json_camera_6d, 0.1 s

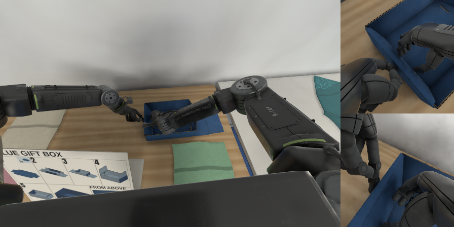R -96 48 687, -36 53 77, -9 -84 53, 36, tips 13 15 104, 18 63 105, 4 63 105, -11 64 102, -23 66 92. L -157 58 622, 32 91 25, -15 31 -94, 0, tips 27 -66 79, 24 -93 102, 5 -34 54, -8 -31 49, -19 -31 46. Base. Head -6 57. Camera 649, 0 -54 -84
{"right": {"position": [-0.096, 0.048, 0.687], "rotation": [-0.930, -0.117, -0.349, -0.095, -0.840, 0.535], "gripper": 0.036, "thumb": [0.013, 0.015, 0.104], "index": [0.018, 0.063, 0.105], "middle": [0.004, 0.063, 0.105], "ring": [-0.011, 0.064, 0.102], "little": [-0.023, 0.066, 0.092]}, "left": {"position": [-0.157, 0.058, 0.622], "rotation": [0.935, -0.267, -0.235, -0.149, 0.306, -0.940], "gripper": 0.000, "thumb": [0.027, -0.066, 0.079], "index": [0.024, -0.093, 0.102], "middle": [0.005, -0.034, 0.054], "ring": [-0.008, -0.031, 0.049], "little": [-0.019, -0.031, 0.046]}, "base": [0.000, 0.000, 0.000], "head": [-0.101, 1.001]}

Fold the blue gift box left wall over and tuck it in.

{"right": {"position": [-0.105, 0.051, 0.691], "rotation": [-0.923, -0.119, -0.366, -0.103, -0.839, 0.534], "gripper": 0.037, "thumb": [0.013, 0.016, 0.104], "index": [0.018, 0.065, 0.105], "middle": [0.004, 0.063, 0.105], "ring": [-0.011, 0.064, 0.102], "little": [-0.023, 0.066, 0.092]}, "left": {"position": [-0.156, 0.059, 0.622], "rotation": [0.934, -0.266, -0.239, -0.154, 0.305, -0.940], "gripper": 0.000, "thumb": [0.027, -0.066, 0.080], "index": [0.027, -0.092, 0.102], "middle": [0.005, -0.034, 0.054], "ring": [-0.008, -0.031, 0.049], "little": [-0.019, -0.031, 0.046]}, "base": [0.000, 0.000, 0.000], "head": [-0.100, 1.000]}
